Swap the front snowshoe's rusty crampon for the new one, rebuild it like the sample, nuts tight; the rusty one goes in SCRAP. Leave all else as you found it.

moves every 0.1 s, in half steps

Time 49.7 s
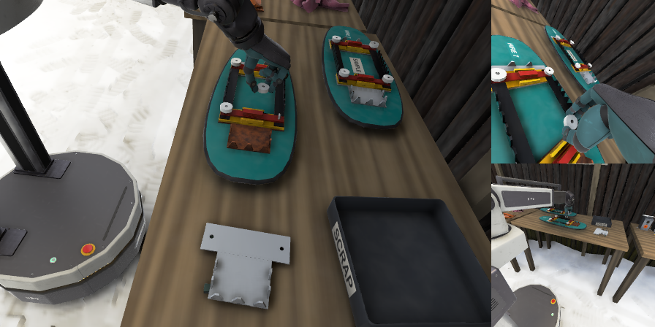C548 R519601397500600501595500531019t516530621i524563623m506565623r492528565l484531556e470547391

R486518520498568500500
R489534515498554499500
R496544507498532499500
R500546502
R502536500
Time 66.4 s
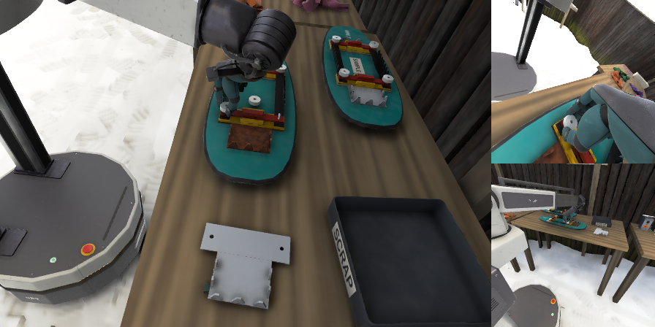C548 R500608386500600501459499591020t515529622i524563623m505564623r492528564l483531556e492554370

Rt500502500i500499500m500499500r500500499l500500501
R500498500t500499500i500501500m500501500r500500501l501500500
R500496500500504500500r499500500l501500500
R500494500500520500500t500499500i500501500m500501500r500500499l501500500
R500494500500542500500i500501500m500501500r500500499l499500500
R500496500500572500500t500497500i500504500m500504500l499500500
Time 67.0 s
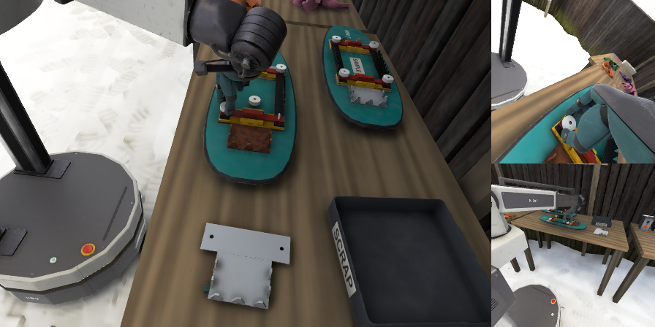C548 R500607386500600501475499597024t515526622i524565623m505566623r492528565l483531556e488553369

R500498500500598500500t500496499i500504500l500500501
R500500500500610500500t500497499r500500501
R500500500500614500500t500499500i500503500m500502500r499501505l500500505
R500500500500614500500m501501500r499501506l500500509
R500500500500614498500m501501500l500500506
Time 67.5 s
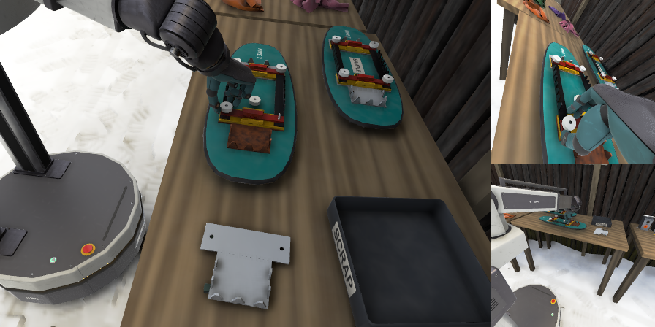C548 R500607386499600501576501565032t515523622i524570623m506570623r492529570l483531562e462552373

R500502500498612499500t500501500r500501503l500501507
R502502501498612499500r500501503l500501506
R502500501498608499500r500501503l500501506
R502498501498602499500r500501503
R502500500498598499500r500501503
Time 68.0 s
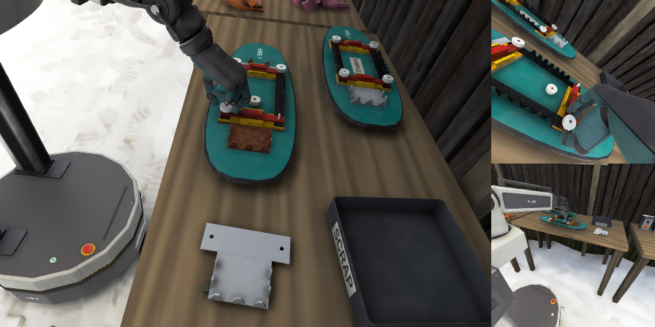C548 R500606386499600501598501478032t515524622i524571623m506571623r492531576l482531568e449552395

R504500499498598500500l500501502
R504500499498602500500
R504500499498606500500
R503500497498612500500
R503500497497614503500
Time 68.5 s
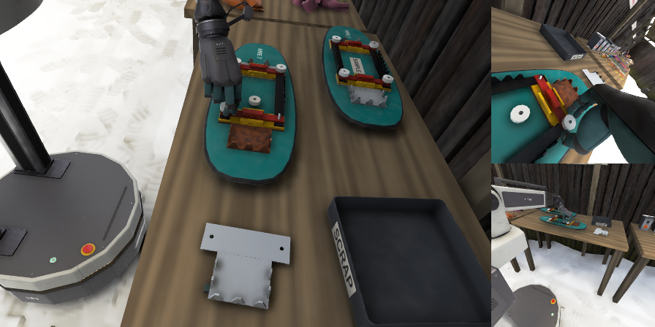C548 R500607386501600502525502403032t515524622i524571623m506571623r492532578l482532570e462552412

R504500499497614503500
R502500500499614502500
R501502498501614504500
R501506498501612504500
R501506498499590504500
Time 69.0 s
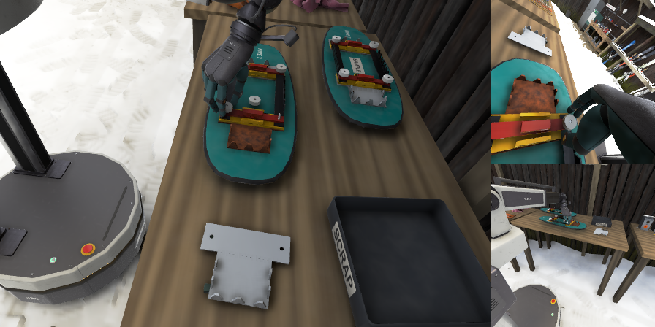C548 R500608386501600500428501430032t515524622i524571623m506571623r492532578l482532570e490553411

R501502498499546504500
hold
hold
Rt500501500i499495499m500498500
Rt500505500i499491499m500495500
Ri500493500m500495500
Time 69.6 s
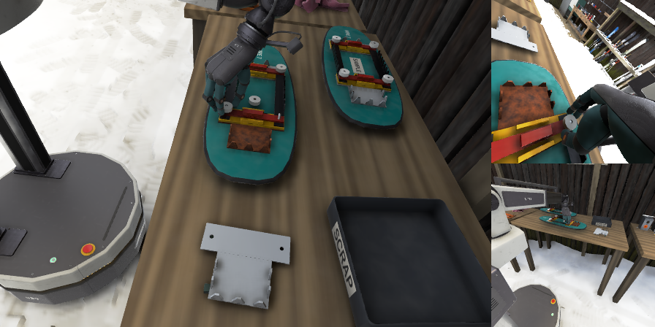C548 R500608386500600500421500439027t515525622i524566623m506569623r492532578l482532570e496554408

Rt500504500i500496500m500495500
Rt500504500i500502500m500495500
Rt500502499i499498499m500498499
Rt501507498i499495499m500496498r500499497l501500499
Rt501510497i499493499m500495498r500499496l501499496
